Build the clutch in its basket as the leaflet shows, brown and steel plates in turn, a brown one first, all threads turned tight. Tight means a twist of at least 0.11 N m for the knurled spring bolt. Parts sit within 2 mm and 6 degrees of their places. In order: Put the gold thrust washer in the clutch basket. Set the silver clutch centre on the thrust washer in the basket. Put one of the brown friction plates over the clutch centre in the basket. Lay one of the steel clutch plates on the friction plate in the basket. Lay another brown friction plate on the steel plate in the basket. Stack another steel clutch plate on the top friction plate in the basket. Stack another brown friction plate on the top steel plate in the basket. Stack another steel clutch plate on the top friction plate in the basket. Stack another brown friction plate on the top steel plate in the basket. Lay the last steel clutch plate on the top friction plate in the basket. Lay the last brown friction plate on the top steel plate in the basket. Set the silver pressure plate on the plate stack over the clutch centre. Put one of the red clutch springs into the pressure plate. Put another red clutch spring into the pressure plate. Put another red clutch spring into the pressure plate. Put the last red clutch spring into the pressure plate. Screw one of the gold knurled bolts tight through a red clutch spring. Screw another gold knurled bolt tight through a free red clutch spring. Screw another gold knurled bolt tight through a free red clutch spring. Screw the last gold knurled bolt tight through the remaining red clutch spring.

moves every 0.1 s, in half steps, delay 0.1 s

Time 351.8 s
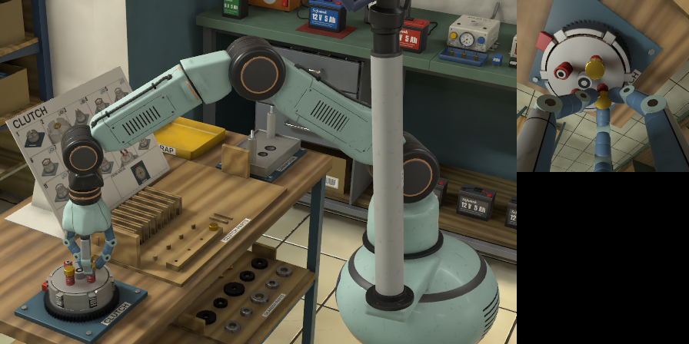C527 R424734605500600500578500437015t500485646i514508646m487508646e501635624

R500500500500620502500t500523486i470483477m527484479
R500500498500618500500i471483478
R500500498500620500500t500522487
R500500500500620500500
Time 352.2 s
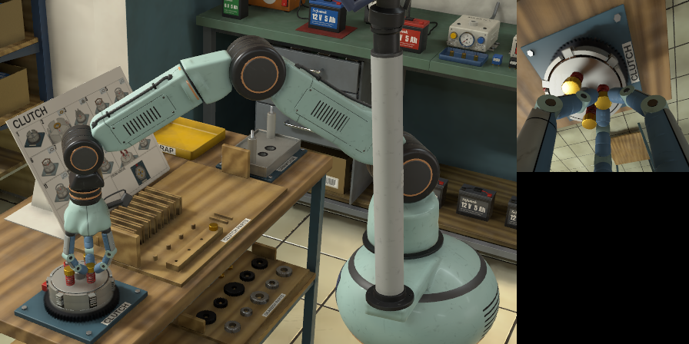C527 R424734605500600501499501400014t500485646i514507646m487508646e501635624

R500500500498620502500
R500500500500620502500
R500500498500620500500
R498500498500618500500
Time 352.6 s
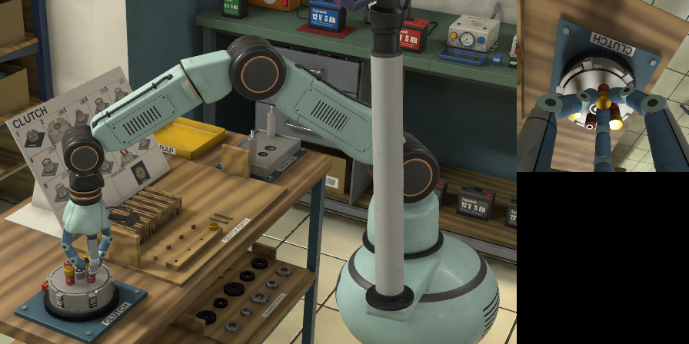C527 R424734605500600501421500438014t500485646i514507646m487508646e501635624

R500500500500618502500
R500500500500620502500i470485479
R498500500498620502500
R498500500498620500500
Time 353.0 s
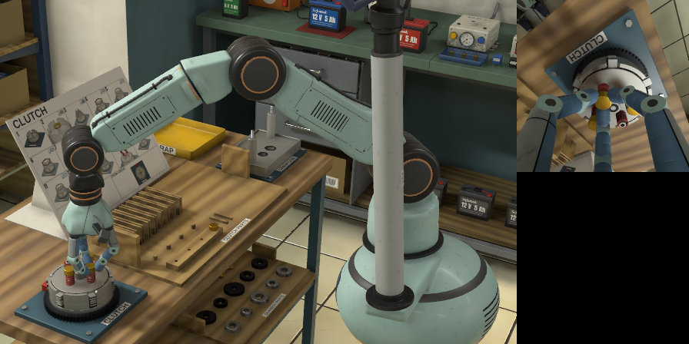C527 R424734605500600501403500522014t500485646i513508646m487508646e502635624

R500500500500620500500
R500500500500618500500
R500500500500618500500
R498500500500618500500t500520488i473485481m525486482
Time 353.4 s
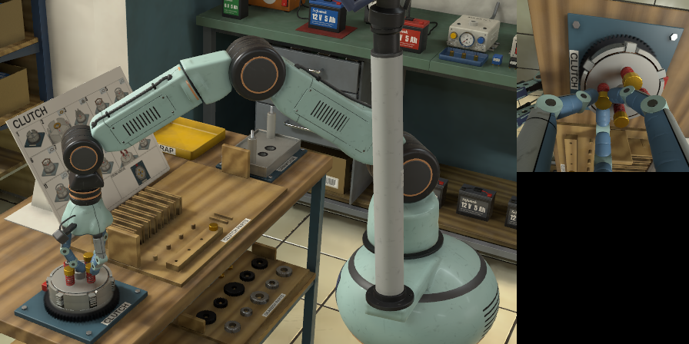C527 R424734605500600500457500590014t500485646i513508646m487508646e501635624

R500500500502620500500t500522487i471484478m527484480
R500500500502620502500
R500500500500620502500
R500500500500618500500
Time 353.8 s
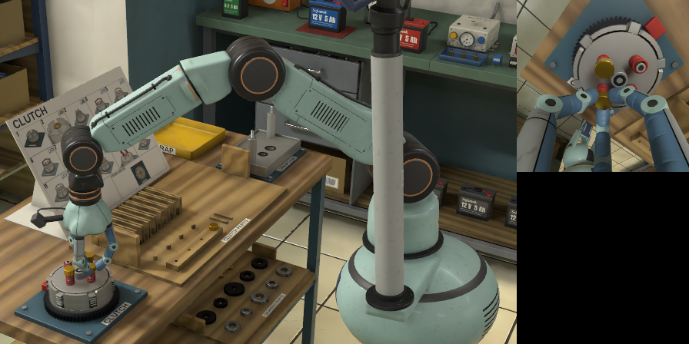C527 R424734605500600501544500590014t500486646i513508646m487508646e502635624

R500500500500610500500t500517491i477488485m522488486
R500500500500572500500t500506497i491496496m508495496
R500500500500520500500t500499500i501501500m499500500
R500496500500456500500t500497500i502501500m497501500
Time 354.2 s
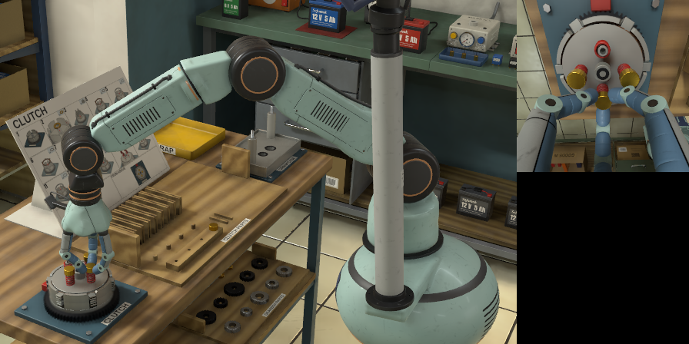C527 R424734605500600500589500546016t500485646i514508647m486508646e501635624

R500492500500406500500t500497500i503502500m497501500
R500492500500384500500
R500496500500382500500m500501500
R500500500500382498500t500499500m499501500
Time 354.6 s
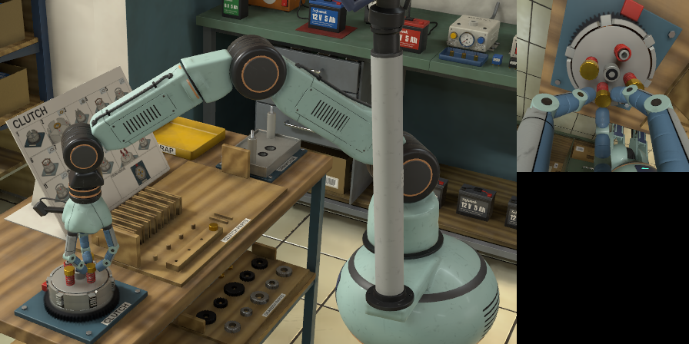C527 R424733605500600500540500592022t500481646i517510647m483509646e502634624

R500500500500382498500t500498500i501500500
R500500500500380500500
R500500500500380500500
R500500500500380500500
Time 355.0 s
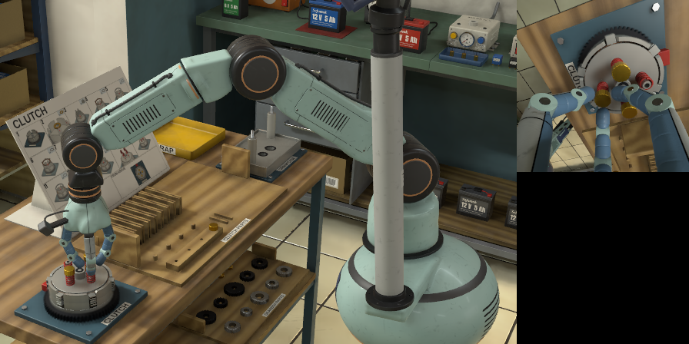C527 R424733605500600500453500588025t500480646i518510647m482510646e502634624

R500500500500382498500
R500500500500380498500
R500500500500382500500
R500500500500382500500
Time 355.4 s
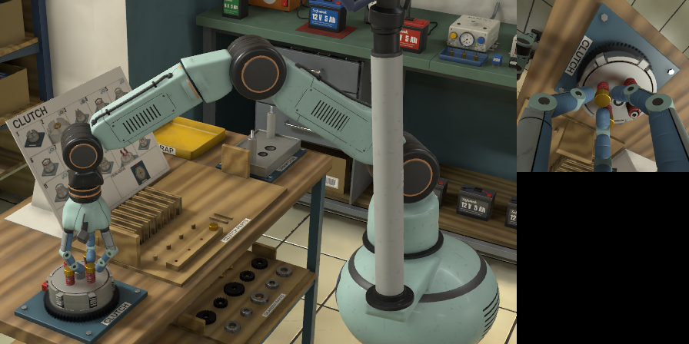C527 R424733605500600500402500519025t500479646i518510647m482510646e502634624

R500500500500380500500
R500500500500380500500
R500500500500380500500
R500500500502380500500
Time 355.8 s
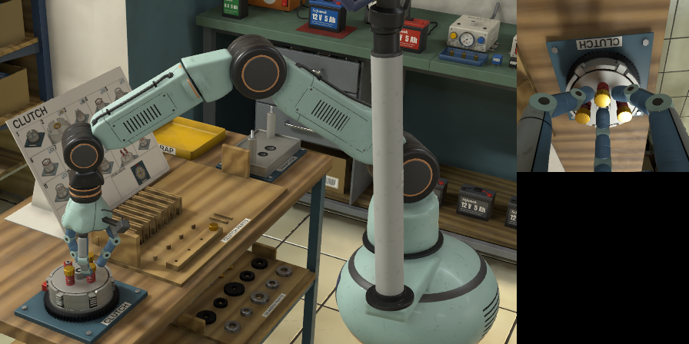C527 R424733605500600500424500435025t500479646i518510647m482510646e502634624

R500500500502382500500
R500500500500380498500
R500500500500380498500
R500500500500382500500
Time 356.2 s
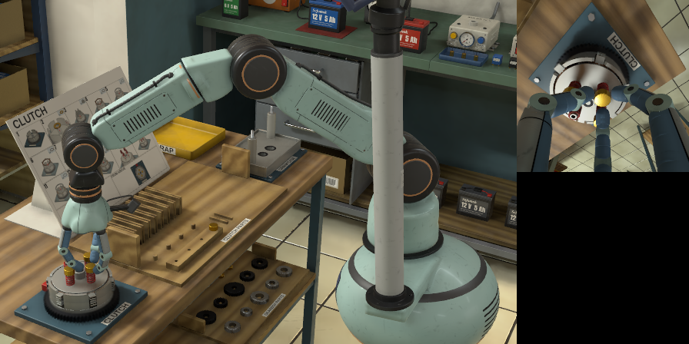C527 R424733605500600500503500400025t500479646i518510647m482510646e502635624

R500500500500382500500
R500504500502380500500
R500508500502390500500t500504500i495497500m504498500
R500506500500430500500
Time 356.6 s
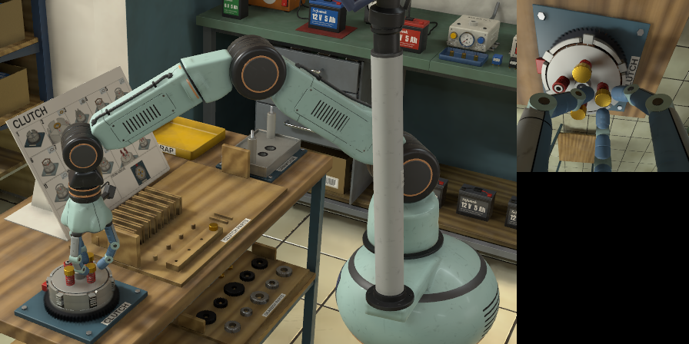C527 R424733605500600501579500439025t500480646i518510647m482510646e502635624

R500502500500482500500t500504501i495497500
R500500500500542500500i499500499m504498500
R500502500500588500500t500504498i493496496m506497497
R500504500500608500500t500513493i481490489m517489490
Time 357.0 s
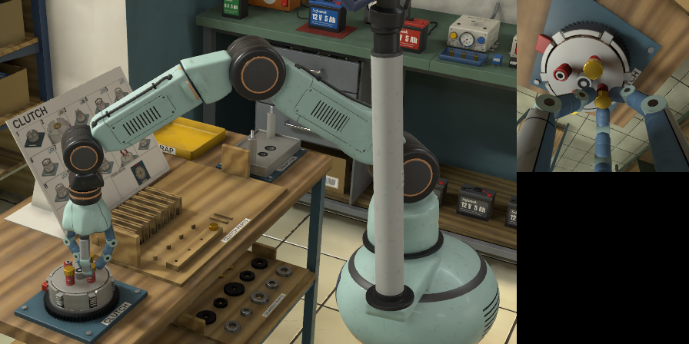C527 R424734605500600500578500437018t500483647i515508647m486509647e501635624

R500502500500612502500t500521487i471485480m525484481
R500500500500614502500t500522486i470484478m527483479
R498500500500612500500i471485479
R498500500498612500500m526482479
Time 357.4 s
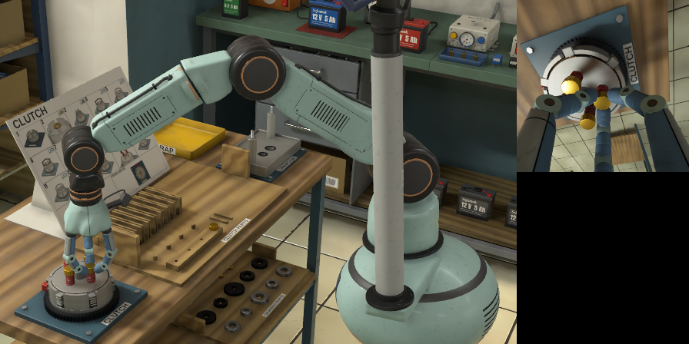C527 R424734605500600501505501400014t500485645i513507646m487509646e501635624

R500500500500612502500
R500500500500612500500m525482480
R500500500500614500500t500519489i474487482m523483483
R500500500500614500500t500521488i473486481m525483481
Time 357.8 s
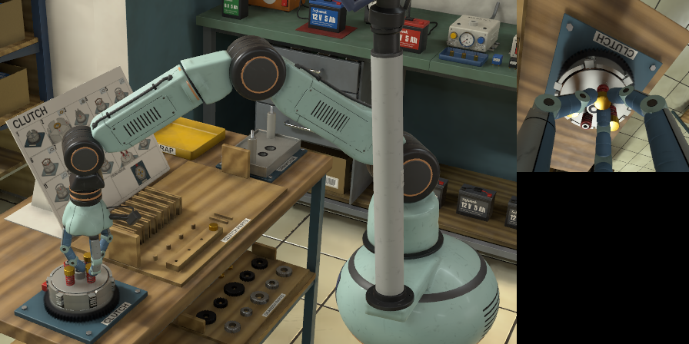C527 R424734605500600500429500430014t500484645i513507646m487508645e501635624

R500500500500614500500t500522487i471486479m526482479
R500500500500612500500
R500500500500614502500
R500500500500614502500
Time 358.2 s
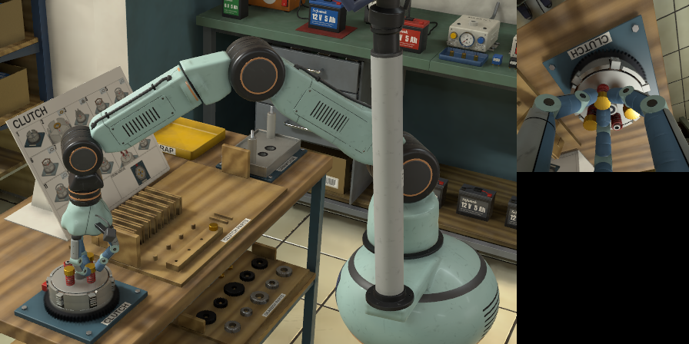C527 R424734605500600501400500507014t500484645i513507646m487508646e501635624

R500500500500614500500
R500500500498614500500m525481479
R500500500498614502500t500519489i474488482m523482482
R502500500500612500500t500522487i471488479m525480479
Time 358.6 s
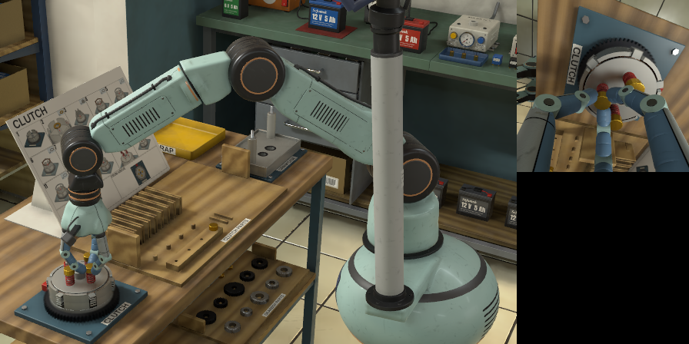C527 R424734605500600500439500579014t500484645i513506646m487509646e502635624

R500500500500614500500
R500500500500614500500
R500498500500612500500t500519489i474488483m523482482
R500500500500612500500t500521488i471489481m523481481
